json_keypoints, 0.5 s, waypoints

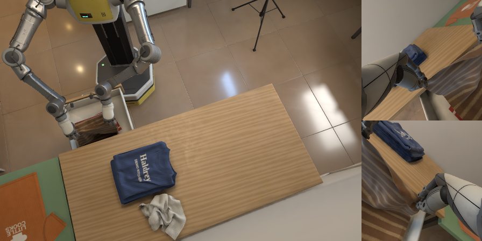R 787 -180 850, 15 4 -99, 91 39 15, 0, tips 17 40 135, 26 56 136, 6 53 137, -11 51 132. L 735 45 896, 14 4 -99, -99 -8 -15, 0, tips 17 -43 135, 23 -56 136, 6 -50 135, -11 -51 131. Base. Camera 1300 432 2459, -33 3 -94, 8 100 0
{"right": {"points": [769.2, -185.4, 968.7, 778.0, -184.1, 848.6, 796.2, -176.4, 851.6], "thumb": [16.7, 39.5, 134.8], "index": [25.9, 55.5, 136.1], "middle": [6.4, 53.4, 136.6], "ring": [-11.1, 51.4, 131.7]}, "left": {"points": [718.0, 40.3, 1014.2, 725.5, 44.5, 894.1, 745.2, 46.2, 897.1], "thumb": [17.2, -43.1, 135.2], "index": [22.8, -56.4, 136.3], "middle": [6.0, -50.4, 134.6], "ring": [-11.0, -51.1, 131.3]}, "base": [0.0, 0.0, 0.000]}

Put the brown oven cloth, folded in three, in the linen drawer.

{"right": {"points": [777.3, -182.6, 931.8, 789.2, -180.9, 811.9, 807.3, -173.1, 815.5], "thumb": [19.5, 63.5, 125.0], "index": [22.1, 42.1, 130.5], "middle": [5.7, 44.6, 132.1]}, "left": {"points": [722.9, 41.6, 977.6, 733.6, 46.3, 857.8, 753.2, 47.9, 861.3], "thumb": [19.9, -68.3, 124.6], "index": [21.2, -40.4, 130.0], "middle": [5.6, -44.8, 131.7]}}
